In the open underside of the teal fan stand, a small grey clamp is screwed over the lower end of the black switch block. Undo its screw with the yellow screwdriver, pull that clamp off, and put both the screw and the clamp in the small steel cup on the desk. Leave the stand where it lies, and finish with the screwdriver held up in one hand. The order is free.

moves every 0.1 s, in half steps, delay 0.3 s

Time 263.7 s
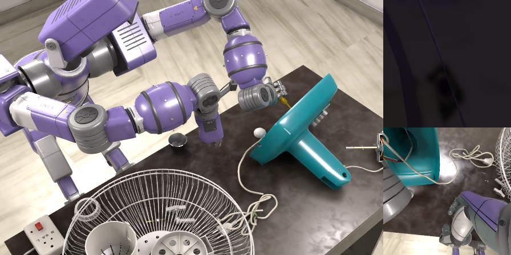C547 R508764494492569572521571433016t517525606i517568607m506544574r490540566e435719452 L571764541583508555533414462000t554400578i523454556m505456552r488458547e518703559

L487522501464476537500
L486522498463476535500
L485522496463478535500
L484520494462478533500
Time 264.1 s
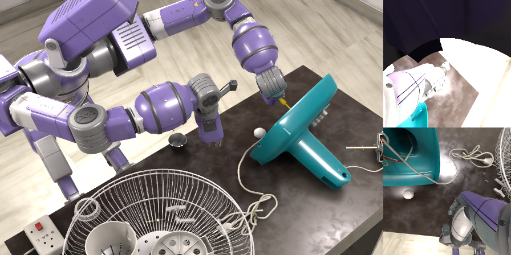C547 R508764494492569572521571433016t517525606i517568607m506544574r490540566e435719452 L568770542566544561560420493000t554400578i523454556m505456552r487458547e518706566

L483520492461478536500
L483518492461478536500
L482514491462478533500
L481512487462478533500
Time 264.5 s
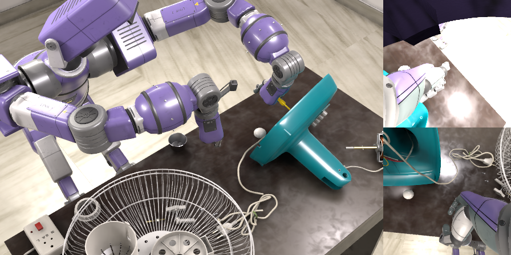C547 R508764494492569572521571433016t517525606i517568607m506544574r490540566e435719452 L563777540537578551578444528000t554400578i523454556m505456552r488458547e518711570

L480512485461478534500
L481508482459478535500
L481506482460476536500
L482502480461476536500
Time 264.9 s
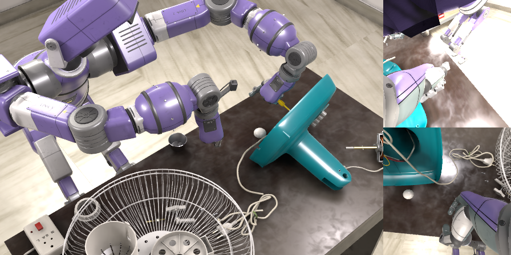C547 R508764494492569572521571433016t517525606i517568607m506544574r490540566e435719452 L558780537513593534582471549000t554400578i523454556m505456552r488458547e518715573

L482498480462476537500
L482492480462476537500
L484490479464476537500
L485486478464474537500
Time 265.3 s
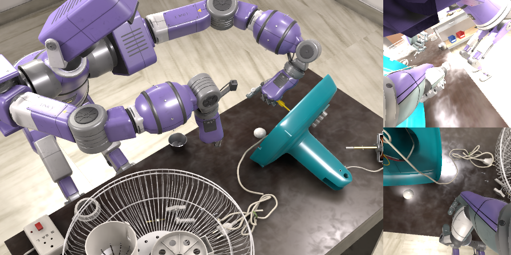C547 R508764494492569571521571433016t517525606i517568607m506544574r490540566e435719452 L552780531479598502573514567000t554400578i523454556m505456552r488458548e519720573

L486486480464474537500
L488484479462474537500
L491480480462474537500
L493478479463472539500
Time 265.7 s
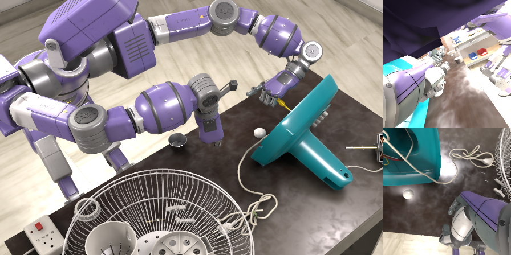C547 R508764494492569571521571433016t517525606i517568607m506544574r490540566e435719452 L548778526458588477555545571000t554400578i523454556m505456552r488458548e519726573

L495476480465472538500
L497474479467470537500
L500472480468470537500
L502474486475476531500
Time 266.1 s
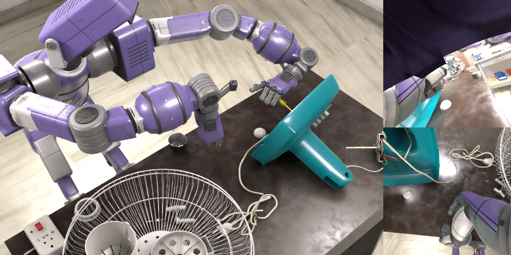C547 R508764494492569571521571433016t517525606i517568607m506544574r490540566e435719452 L546772520444564448525573563000t554400578i523454556m505456552r488458548e519732575

L503482492481482522500
L502490495490488511500
hold
hold
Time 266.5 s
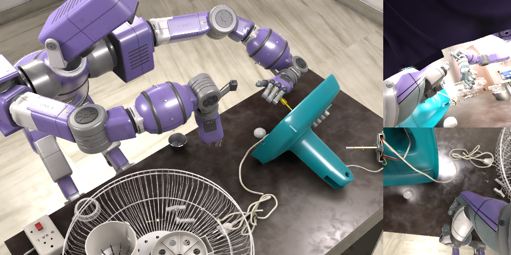C547 R508764494492569572521571433016t517525606i517568607m506544574r490540566e435719452 L546766516442540429497586551000t554400578i523454556m505456552r488458548e517734579

hold
L499500503505504496500
L497500503507508492500
L497500503509508491500
L498500505509506491500
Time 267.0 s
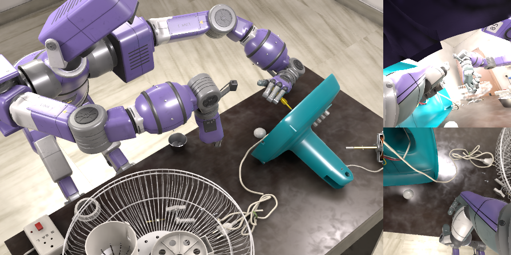C547 R508764494492569572521571433016t517525606i517568607m506544574r490540566e435719452 L546766516442539429496586550000t554400578i523454556m505456552r488458548e517734580

L499500507509506491500
L499500507508506494500
L496500506508506494500
L497500508509506491500
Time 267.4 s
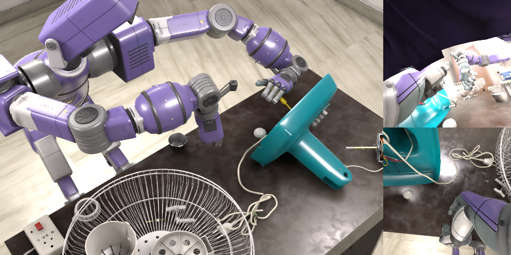C547 R508764494492569572521571433016t517525606i517568607m506544574r490540566e435719452 L545767517440546434503583556000t554400578i523454556m505456552r488458548e517733579

L498508514515514480500
L498518521524524467500
L504530531541538446500
L509538542555548428500
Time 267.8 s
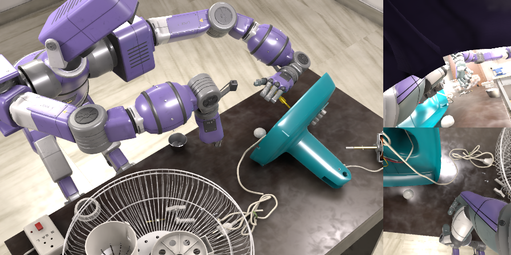C547 R508764494492569572521571433016t517525606i517568607m506544574r490540566e435719452 L545768520440556444514577562000t554400578i523454556m505456552r488458548e517731579

L521536545564552420500
L532530545568552418500
L539514541571550421500e495458503
L541498536577548423500
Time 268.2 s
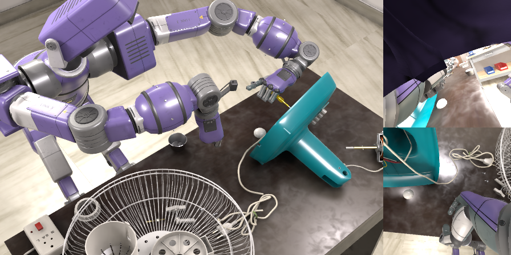C547 R508764494492569572521571433016t517525606i517568607m506544574r490540566e435719452 L547777529465593488563533570000t554400578i523454556m505456552r487458547e518723576

L540482530577546424500
L540472524579544428500
L536464516579544428500
L535458508579546428500e501456453
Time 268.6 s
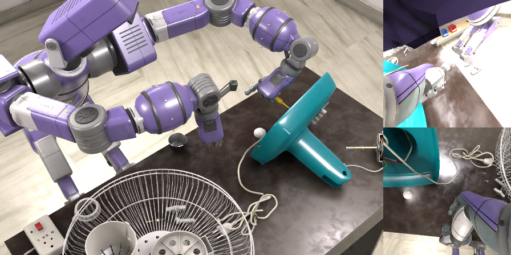C547 R508764494492569572521571433016t517525606i517568607m506544574r490540566e435719452 L558777540525587542581458540000t554400578i523454556m505456552r487458547e517714575

L530454497578548426500e502462442
L524456489575546428500e502466428
L517460483567544436500e502476424
L510468480555536448500e503490430
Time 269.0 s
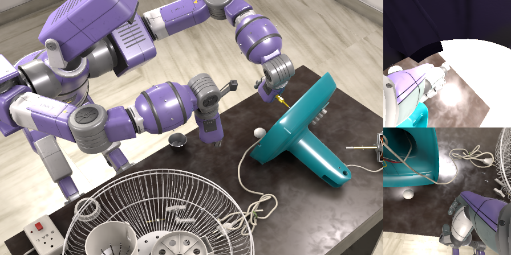C547 R508764494492569572521571433016t517525606i517568607m506544574r490540566e435719452 L567768543570538561556418487000t554400578i523454556m505456552r487458547e517705566

L506478484542526463500
L503486488528518476500
L501494493516510486500
hold
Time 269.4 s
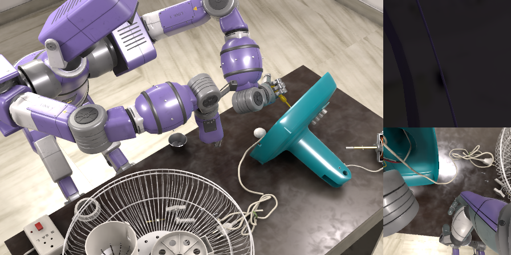C547 R508764494492569571521571433016t517525606i517568607m506544574r490540566e435719452 L571757539589477540507421439000t554400578i523454556m505456552r487458547e517701552

hold
L498500501
L499500503
hold
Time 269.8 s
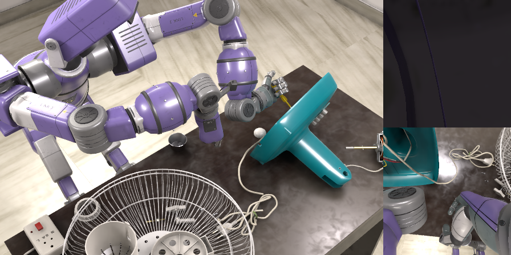C547 R508764494492569571521571433016t517525606i517568607m506544574r490540566e435719452 L572755537589466531496427431000t554400578i523454556m505456552r487458547e518702549

L501502502501500497500
L500502500503502497500
L500500500505502496500
L499498498505502496500
L501498497503502497500
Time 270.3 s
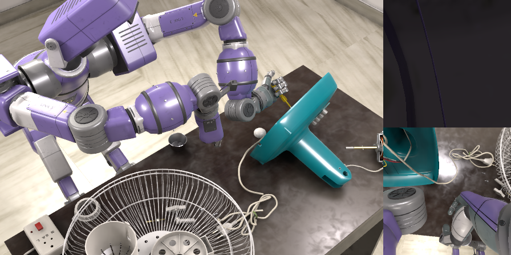C547 R508764494492569572521571433016t517525606i517568607m506544574r490540566e435719452 L572755538588465531496428431000t554400578i523454556m505456552r487458547e518702549

L502500499500500500500
L501502502495498504500
L502502504494496505500
L503502501495498504500
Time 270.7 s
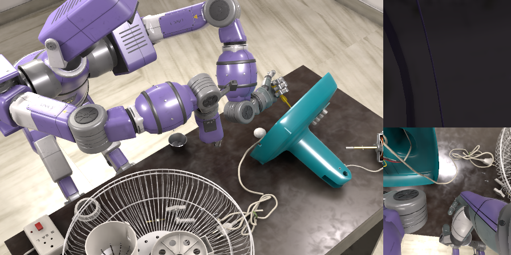C547 R508764494492569572521571433016t517525606i517568607m506544574r490540566e435719452 L572755537588462529493430429000t554400578i523454556m505456552r487458547e518702548

L502500499500500500500
L501498497503502497500
L502500499
L502502499500498500500
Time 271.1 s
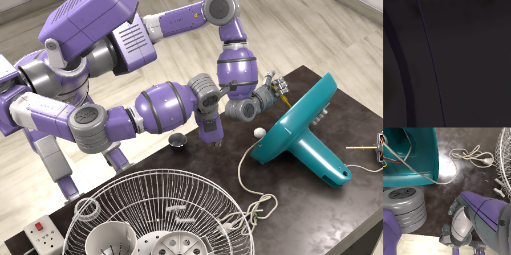C547 R508764494492569571521571433016t517525606i517568607m506544574r490540566e435719452 L572756538589465531496427431000t554400578i523454556m505456552r487458547e518702549

L500502500499498503500
L500500500
hold
hold
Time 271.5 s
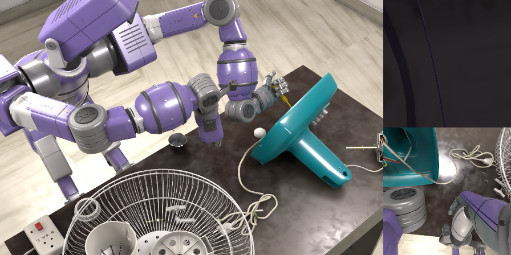C547 R508764494492569571521571433016t517525606i517568607m506544574r490540566e435719452 L572756538588465531495428431000t554400578i523454556m505456552r487458547e518702549

L499498498503500497500
L501496497504502494500
L501496497504504494500
L501498497505502496500
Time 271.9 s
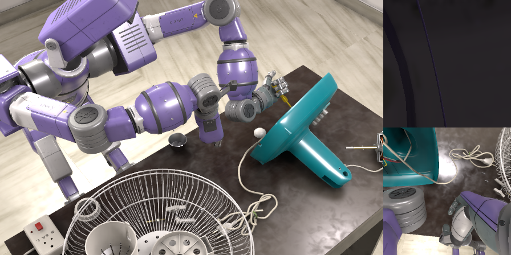C547 R508764494492569572521571433016t517525606i517568607m506544574r490540566e435719452 L572755537588463530494429430000t554400578i523454556m505456552r487458547e518702548

L502500499500500500500
L503502501497498503500
L501502502495496504500
L500502500495496504500
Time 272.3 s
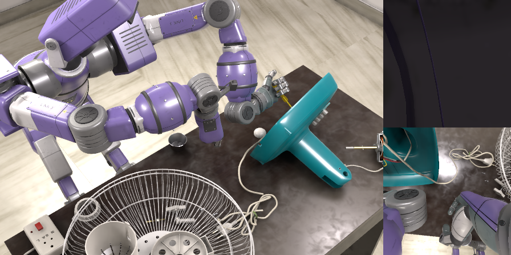C547 R508764494492569572521571433016t517525606i517568607m506544574r490540566e435719452 L572755537588462528492430429000t554400578i523454556m505456552r487458547e518702547

hold
L502500499498500501500
hold
hold
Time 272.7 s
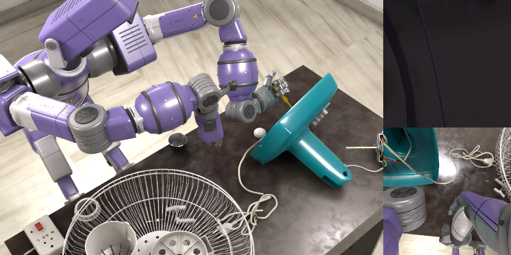C547 R508764494492569572521571433016t517525606i517568607m506544574r490540566e435719452 L572755537588465531495428431000t554400578i523454556m505456552r487458547e518702548

L499506503493494508500
L499512507483488517500
L501518511472482526500
L499522512466476531500
L494524511463474535500
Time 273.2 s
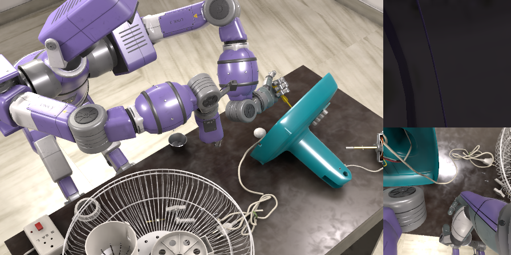C547 R508764494492569572521571433016t517525606i517568607m506544574r490540566e435719452 L572756538589469534500426433000t554400578i523454556m505456552r487458547e518702550

L492526510461476536500
L491524509461476536500
L490524507461476536500
L490524502464476537500
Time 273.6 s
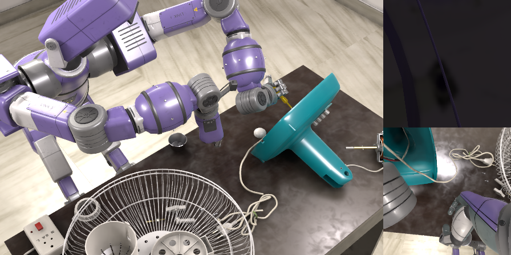C547 R508764494492569572521571433016t517525606i517568607m506544574r490540566e435719452 L571762541585500553528415455000t554400578i523454556m505456552r487458547e518703559

L487524501464478537500
L486522498461478536500
L483522497461478534500
L485520496461478534500
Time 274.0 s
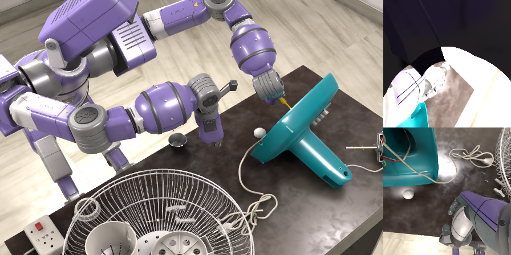C547 R508764494492569572521571433016t517525606i517568607m506544574r490540566e435719452 L569769542569537562556418486000t554400578i523454556m505456552r487458547e518706566

L484520494460478536500
L482518491460478536500
L482516489461478534500
L481512487461478534500
